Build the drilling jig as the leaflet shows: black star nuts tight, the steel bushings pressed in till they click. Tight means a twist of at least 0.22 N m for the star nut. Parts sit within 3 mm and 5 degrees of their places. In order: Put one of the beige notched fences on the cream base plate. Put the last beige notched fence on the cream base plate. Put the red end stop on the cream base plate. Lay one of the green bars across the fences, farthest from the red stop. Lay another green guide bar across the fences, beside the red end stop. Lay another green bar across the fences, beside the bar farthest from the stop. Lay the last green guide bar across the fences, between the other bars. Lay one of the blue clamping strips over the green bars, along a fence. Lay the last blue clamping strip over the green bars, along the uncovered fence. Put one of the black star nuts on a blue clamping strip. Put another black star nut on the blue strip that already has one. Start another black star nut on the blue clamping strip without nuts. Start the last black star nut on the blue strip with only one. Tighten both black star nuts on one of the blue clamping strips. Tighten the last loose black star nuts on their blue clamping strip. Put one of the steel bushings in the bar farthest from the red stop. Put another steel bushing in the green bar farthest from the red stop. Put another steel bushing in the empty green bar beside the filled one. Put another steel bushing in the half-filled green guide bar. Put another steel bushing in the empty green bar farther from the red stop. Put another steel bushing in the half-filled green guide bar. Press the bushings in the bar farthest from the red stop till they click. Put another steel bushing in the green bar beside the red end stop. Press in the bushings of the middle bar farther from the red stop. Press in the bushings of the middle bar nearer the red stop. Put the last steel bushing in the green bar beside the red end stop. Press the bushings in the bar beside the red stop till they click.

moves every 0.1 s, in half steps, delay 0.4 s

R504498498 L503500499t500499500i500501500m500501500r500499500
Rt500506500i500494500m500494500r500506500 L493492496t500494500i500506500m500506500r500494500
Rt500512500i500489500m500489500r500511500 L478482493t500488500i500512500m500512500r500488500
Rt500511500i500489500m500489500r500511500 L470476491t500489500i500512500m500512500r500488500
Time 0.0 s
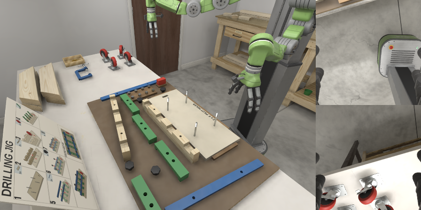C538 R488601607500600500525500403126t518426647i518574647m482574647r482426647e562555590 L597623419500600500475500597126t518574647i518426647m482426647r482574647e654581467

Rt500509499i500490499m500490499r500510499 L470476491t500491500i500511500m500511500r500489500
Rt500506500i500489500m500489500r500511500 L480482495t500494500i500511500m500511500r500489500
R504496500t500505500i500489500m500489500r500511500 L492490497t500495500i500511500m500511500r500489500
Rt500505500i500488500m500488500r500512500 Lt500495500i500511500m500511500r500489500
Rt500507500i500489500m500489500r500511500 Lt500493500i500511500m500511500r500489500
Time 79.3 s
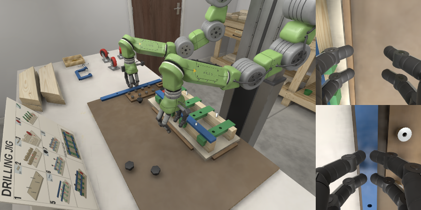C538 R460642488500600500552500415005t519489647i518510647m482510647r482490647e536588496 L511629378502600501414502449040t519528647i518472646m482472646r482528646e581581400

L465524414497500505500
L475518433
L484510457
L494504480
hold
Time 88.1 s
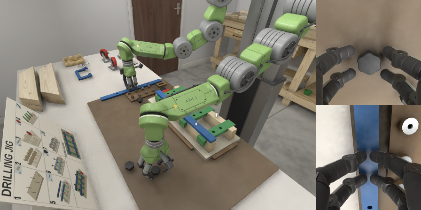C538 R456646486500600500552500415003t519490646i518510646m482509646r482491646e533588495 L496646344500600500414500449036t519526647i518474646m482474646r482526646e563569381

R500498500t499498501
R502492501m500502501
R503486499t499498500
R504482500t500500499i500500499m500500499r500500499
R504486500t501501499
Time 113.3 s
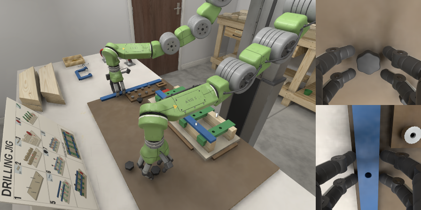C538 R439648476500600500552500415027t518479647i518522647m482522647r482479647e516580490 L496646344500600500414500449036t519526647i518474646m482474646r482526646e563570382

R503496499m500458474
R503486499t500529485r500542474
R503474499
R502462501
R503452499
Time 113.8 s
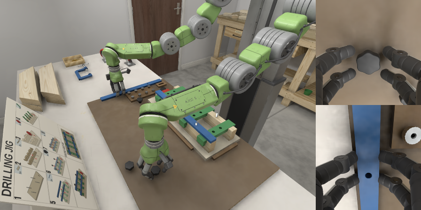C538 R439649476500600500552500415023t518481646i518520646m482520646r482481646e516580490 L496646344500600500414500449036t519526647i518474646m482474646r482526646e563570382

R503442499
R503436499
R504446500
R503460502
R502478501
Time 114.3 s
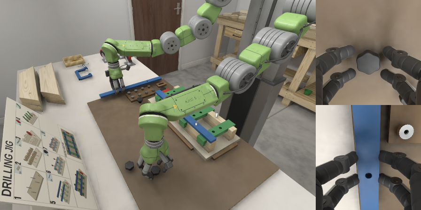C538 R439640476499600500552500415023t518481646i518520646m482520646r482481646e517578490 L496646344500600500414500449036t519526647i518474646m482474646r482526646e563570382

hold
hold
R504498500
hold
R507496500501502498500
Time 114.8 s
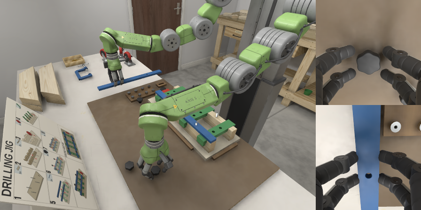C538 R439630476499600500552500415023t518481646i518520646m482520646r482481646e516575490 L496646344500600500414500449036t519526647i518474646m482474646r482526646e563570382

R520490494501508498500
R539484486500518500500
R565478474500532500500
R583472463500546500500
R591468450501556498500
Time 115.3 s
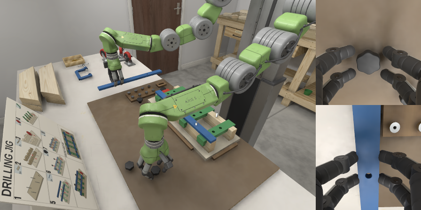C538 R441630476500600500550500414023t518481646i518520646m482520646r482481646e517576490 L496646344500600500414500449036t519526647i518474646m482474646r482526646e563570382

R592468441499560497500
R590472433499560497500
R588480432499560497500
R591488431500558496500
R594496433500556496500
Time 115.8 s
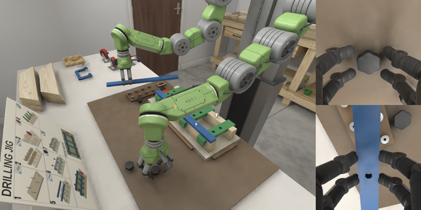C538 R460623465499600500511500401023t518481646i518520646m482520646r482481646e532582487 L496646344500600500414500449036t519526647i518474646m482474646r482526646e563570382

R597500439499552497500
R602500447499548497500
R606500456499544497500
R609502466499540497500
R613502475499538497500
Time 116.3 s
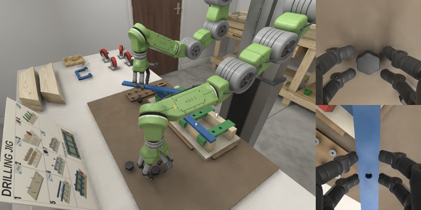C538 R483621448499600500462500408023t518481646i518520646m482520646r482481646e546586484 L496646344500600500414500449036t519526647i518474646m482474646r482526646e563570382

R615502483499536497500
R615502495499534497500
R612502507498532496500
R605500516498530496500
R594502522499526497500
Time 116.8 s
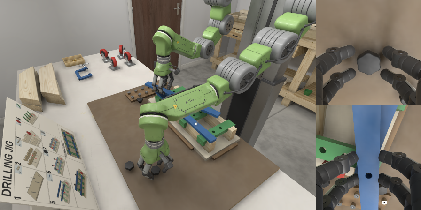C538 R511621440499600500431500427023t518481646i518520646m482520646r482481646e563586490 L496646344500600500414500449036t519526647i518474646m482474646r482526646e563570381

R572502520501518498500
R548502517499512497500
R523500509499506497500
R510500503
hold
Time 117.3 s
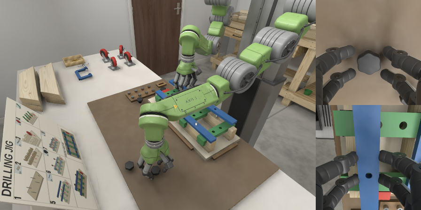C538 R536621443499600500416499446023t518481646i518520646m482520646r482481646e575587503 L496645344500600500414500449036t519526647i518474646m482474646r482526646e563570381

hold
hold
hold
R501500503
hold
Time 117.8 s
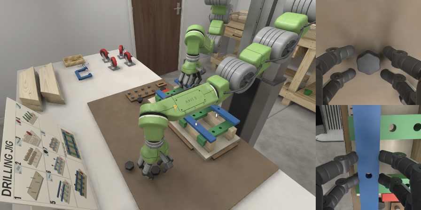C538 R539621444500600500415500448023t518481646i518520646m482520646r482481646e577587505 L496646344500600500414500449036t519526647i518474646m482474646r482526646e563570381

R501500503
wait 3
R502504501
R502510501499500502500
R502512501e502508504
R502510501e502502504
R502512501e502502504
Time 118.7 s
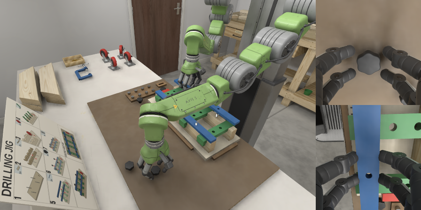C538 R539622444500600500415500448023t518481646i518520646m482520646r482481646e577587506 L496646344500600500414500449036t519526647i518474646m482474646r482526646e563570381

R502512501e501504503
hold
R502500501497500501500
hold
hold
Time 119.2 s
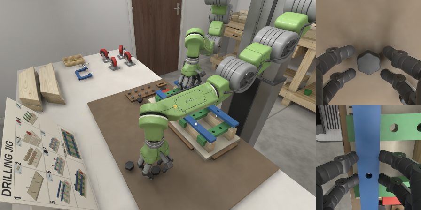C538 R538625444499600500415499448023t518481646i518520646m482520646r482481646e577589506 L496646344500600500414500449036t519526647i518474646m482474646r482526646e563570381

R502508501
R502518501
R502520501
R502516501
hold
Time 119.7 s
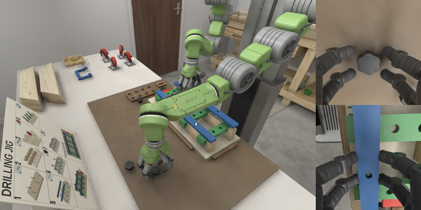C538 R538626444499600499414498448023t518481646i518520646m482520646r482481646e577590507 L496646344500600500414500449036t519526647i518474646m482474646r482526646e563570381

R502502501
hold
hold
R502500501t500515494i500477490m500476490r500523490 L502500501t500494500i500505500m500505500r500495500
R502498501t500501500i500499500m500499500r500501500 L502502501t500488500i500511500m500510500r500490500
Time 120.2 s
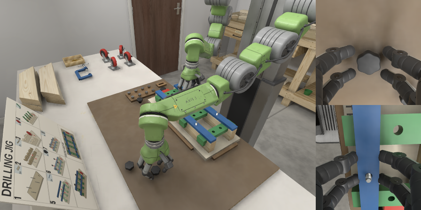C538 R538630444499600499414498448023t518481646i518520646m482520646r482481646e578592507 L496646344500600500414500449036t519526647i518474646m482474646r482526646e563570381

R502498501500500500500t500499500i500501500m500501500r500499500 Lt500488500i500511500m500511500r500489500
Rt500499500i500501500m500501500r500499500 Lt500494500i500507500m500510500r500490500
Rt500499500i500501500m500501500r500499500 Lt500496500i500505500m500504500r500496500
Rt500498500i500502500m500502500r500498500 Lt500494498i500507498m500507498r500494498
R502498501t500494500i500506500m500506500r500494500 Lt500483492i500522489m500522489r500478489
R502492501t500494500 L503496502t500476487i500532482m500533482r500468482
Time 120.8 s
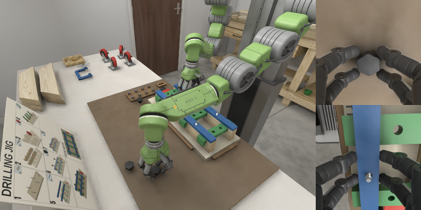C538 R538630444499600499414499448028t518478646i518522647m482522647r482478647e578592507 L496646344500600500414500449016t519515647i518484647m482483646r482517646e563570381

R502478501t500497500 L508480507t499481490i500527485m500529485r500471485
R496464500t500499500m500501500 L517464518i500524487
R471462490 L537454539i500525486m500529484r500471484
R443466478 L561452558t499483491r500470484
R418478474 L574452570
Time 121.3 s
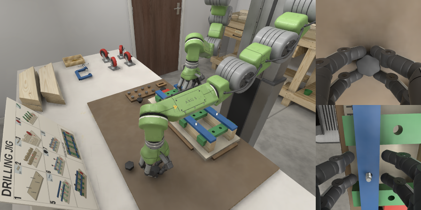C538 R538629444499600499414499448039t518472646i518527647m482527647r482473647e577591507 L496646344500600500414500449003t520509644i518490644m482486646r482515646e564571382

R403490479 L577452574
R394498490 L577454577
R394502502 L576454576t498488493i500523487m500527485r500471485
R394504518501500503500 L576454579t498490494i500520489m500525487r500473486
R398506530 L577454577t498491495i500519490m500524488r500474487
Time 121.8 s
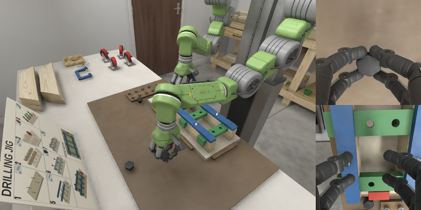C538 R525621440500600499414499448040t518472646i518528647m482528647r482472647e569585495 L509634357499600499414498449001t520508644i518491644m482486646r482515646e580583394

R403508542 L576462576t498492496i500518491m500523489r500475488
R406512548 L570472570m500522489r500476488
R415526549 L554486554i500517492r500476489
R422542544 L537498536t498492496m500521490
R435558534 L517502518
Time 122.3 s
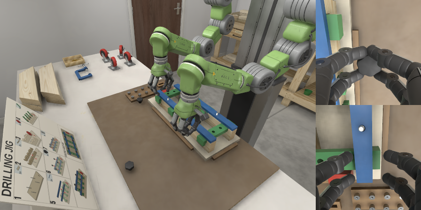C538 R498622443500600500414500448040t518472646i518528647m482528647r482472647e555584487 L529622376498600499414498449000t521505643i518491644m482487645r482516646e600584406

R448564525 L506502506t498493496i500516492m500520490r500477489
R465552516 Lr500478490
R479534508 Li500515493m500520491
R492516505
Re502462504 Le508462502
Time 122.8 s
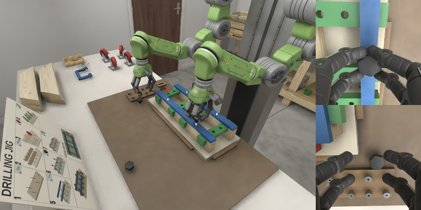C538 R478632453500600500414500448040t518472646i518528647m482528647r482472647e544588486 L539619386499600499414499449000t521505643i518491644m482487645r482516646e608583410

Re503460499
R503498499500500500500
hold
hold
hold
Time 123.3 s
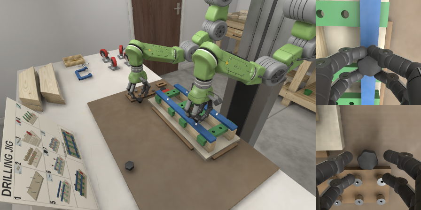C538 R473639455499600500414499448040t518472646i518528647m482528647r482472647e543590487 L539620386500600500414500448000t521505643i518491644m482487646r482516646e609578410

hold
hold
R502496501
hold
hold
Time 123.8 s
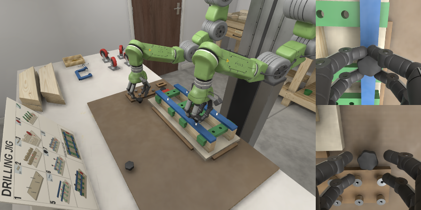C538 R473639455500600500414500448040t518472646i518528647m482528647r482472647e543590486 L539620386500600500414500449000t521505643i518491644m482487646r482516646e609578410

hold
R503512499t500501500i500497499m500497499r500503499 L503502499
R503524499t500508498i500487497m500487497r500512497 L505506499
R503530499t500502500i500497499m500497499r500503499 L504510500
R503528499t500508498i500488497m500488497r500512497 L503510502
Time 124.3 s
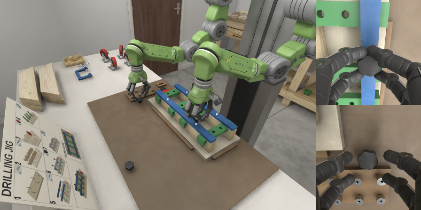C538 R473639455500600500414499448040t518472646i518528647m482528647r482472647e543590486 L539620386500600500414500449000t521505643i518491644m482487646r482516646e609578410

R504518500t500497502i500505502m500506502r500495502 L502510501
Rt500497501 L503510499
R502498501m500508502 L502510501
Li500516492m500520490r500477489
hold
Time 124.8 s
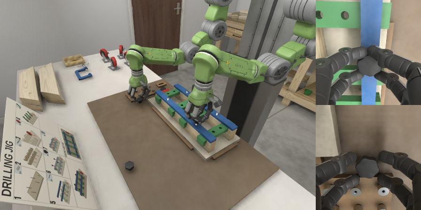C538 R473645455500600500414500448024t518479645i518519645m482518645r482482644e543592487 L539622386500600500414500449000t521505643i518491644m482487646r482516646e610579411

hold
hold
Lt498492496i500517491m500521489r500476489
hold
R501500503
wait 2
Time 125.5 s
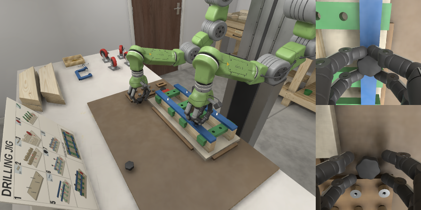C538 R473645455500600500414499448036t518474646i518526647m482526647r482474647e543592487 L539623386500600500414500449000t521505643i518491644m482487645r482516646e610580411

hold
R500500500t500505500i500494500m500494500r500506500 L502500504t499494497i500515493m500519491r500478491
R500502500t500511500i500488500m500489500r500512500 L502498504t499505500i500502498m500507496r500491496
R502502501t500512500i500487500m500488500r500512500 Lt499516503i500488502m500492500r500505500
Rt500503499i500494498m500495498r500505498 L501498503t499520503i500483502m500487501r500510500
Rt500513494i500480491m500480491r500520491 Lt498520504i500481503m500486502r500510501
Rt500524488i500466480m500466481r500534481 L502498501i500488502m500491502r500508501
Rt500530483i500460473m500460474r500541473 L503496499t499503501i500496501m500497501r500503501
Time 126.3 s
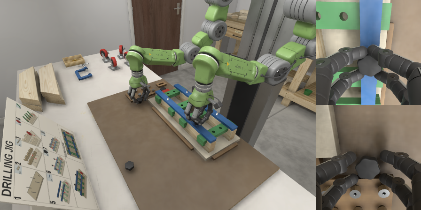C538 R473646455500600500414500448021t518481647i518519647m482519647r482481647e543592487 L539623386500600500414500449000t521507643i518491644m482487645r482517646e610580411

R503496499t500526485m500464477 L503492499t499499500
R503478499i500462474m500466478r500540473 L503476499i500502500r500499500
R505456499m500465477r500539474 L499462497500494500500
R523434488t497518489i500464476 L484464476500466500500i500501500
R546422478t497515491i500466478m500468479r500539475 L467478454498436499500t500499500
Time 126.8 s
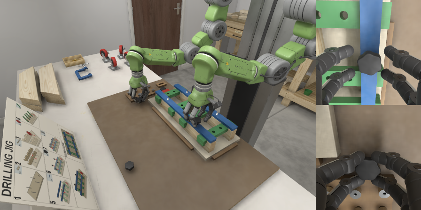C538 R473646455500600500414499448005t520490644i518511644m482510643r482487645e543592487 L539622386500600500414500449040t519528647i518472647m482473647r482527647e610579411

R561416469t496513492i500468479m500470480r500538476 L456496438500416500500
R572420462t496512493i500469481m500471482r500536478 L451512433500408500500
R586440454t497511493i500471482m500472483r500535479 L451528433499406502500
R596464448t497510494i500472483m500473484r500534480 L451534433497408501500
R605480446i500472484m500474485r500533481 L450538435496408502500
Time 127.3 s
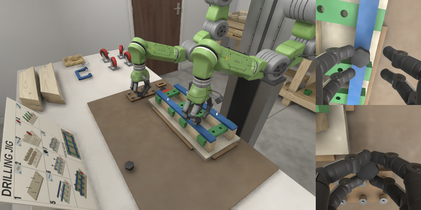C538 R479632452499600499414499448000t522497641i518509644m482508643r482486646e547588486 L534616380501600500434500425037t518526647i518474647m482473647r482526647e602573406

R605488446t497509495i500473484 L452536436498408503500
R605490446m500475486r500533482 L452538436498408503500
R605492446i500474485r500532482 L450538435496408502500
R606494445 L450538435496408502500
R605496446t497508496i500475486m500477487r500531483 L452538436496408502500e445484453
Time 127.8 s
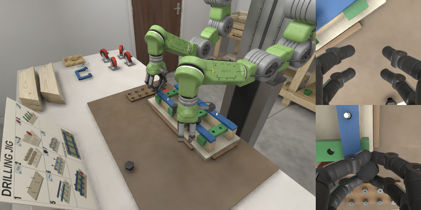C538 R502620439498600500414498448000t522497641i518509644m482509643r482485646e559585487 L521624363502600501511500401036t518526647i518474647m482474647r482526647e587569396

R600498450 L454536440498414503500
R591498457t497507496i500476487r500530484e517470499 L459532445498422503500e450490456
R572498466m500478488e511470497 L469522458496440502500e462488466
R548498478499502497500 L480514474496460502500e474488477
R525500489 L492508490498480503500e487494490
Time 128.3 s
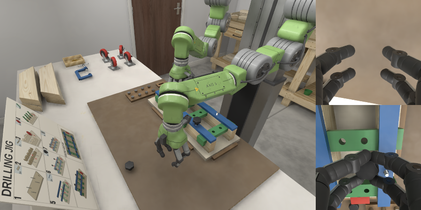C538 R528618425499600500414499448000t522496641i518509644m482509644r482485646e566584487 L508634346502600501580499440036t518526647i518474647m482474647r482526647e572564384

Ri500477487m500479488r500529485 Le498500496
hold
hold
hold
hold
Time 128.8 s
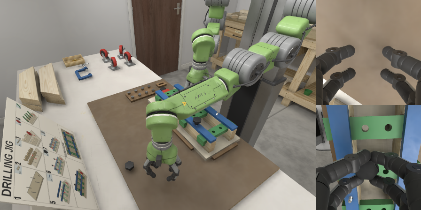C538 R541618418499600500414500449000t522496641i518509644m482509644r482485646e568581486 L502639338500600501597500476036t518526647i518474647m482474647r482526647e566561378

L499500502
hold
L501498503
hold
hold
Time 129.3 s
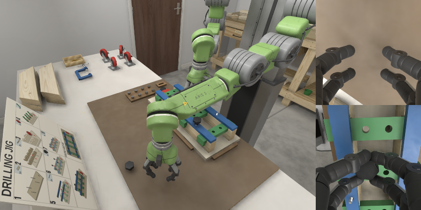C538 R541618418500600500414500449000t522496641i518509644m482509644r482485646e568581487 L502639338500600500597500475036t518526647i518474647m482474647r482526647e566562379

B501499500
B506493500
B514481500
B523469500
B530460500
B533456500
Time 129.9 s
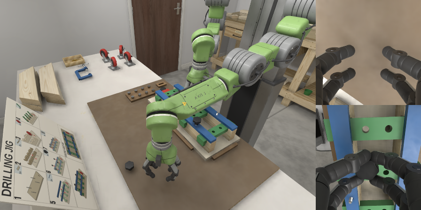C538 R541618419500600500414500449000t522496641i518509644m482509644r482485646e567581487 L501639338499600500597501475036t518526647i518474647m482474647r482526647e565561379

B531457500
R504498500 B526465500
B517477500
hold
hold
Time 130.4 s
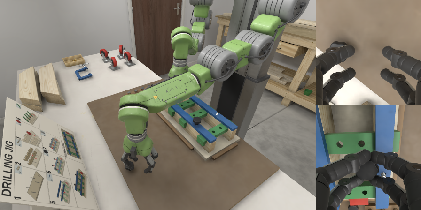C538 R516619429501600500414500449000t522496641i518509644m482509644r482485646e544581496 L477640348500600500597500475036t518526647i518474647m482474647r482526647e542561388

hold
hold
hold
hold
hold
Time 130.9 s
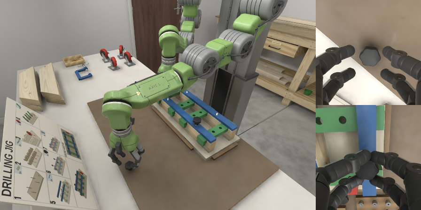C538 R513618431499600500414500449000t522496641i518509644m482509644r482485646e538581499 L473639350499600500597501476036t518526647i518474647m482474647r482526647e537562391

hold
hold
L509496501500500500500
L504498500500500500500
L500508500
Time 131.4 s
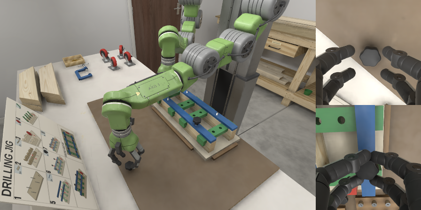C538 R510618431500600500414500449000t522496641i518509644m482509644r482485646e538581499 L471639350500600500597500475036t518526647i518474647m482474647r482526647e536561391

Re499498497 L501520498e498516496
L504528498
L504528500
L502516501
hold
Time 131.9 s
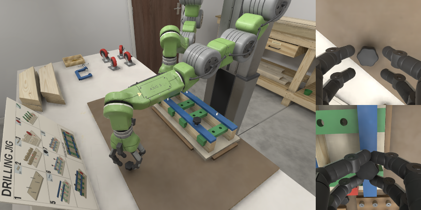C538 R511618431500600500414500449000t522496641i518509644m482509644r482485646e538581499 L472641350500600500597500475036t518526647i518474647m482474647r482526647e536562390

hold
hold
hold
hold
hold
